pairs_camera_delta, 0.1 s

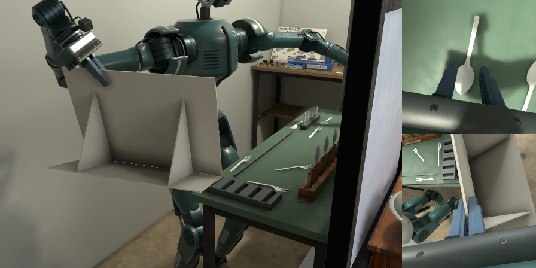R -245 -138 1054, 59 74 31, -31 56 -77, 3. L 700 -76 1830, -20 98 4, -84 -19 51, 32. Base. Camera 623, -1 -94 -34

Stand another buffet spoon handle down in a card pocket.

R: position x=+0 y=-1 z=+0 rotation rx=-0.1 ry=+0.2 rz=-0.4 grip=-3 | L: position x=-3 y=+15 z=+0 rotation rx=-0.5 ry=+0.0 rz=+0.0 grip=-12 | base forward=+0 left=+0 turn_left=+0.0
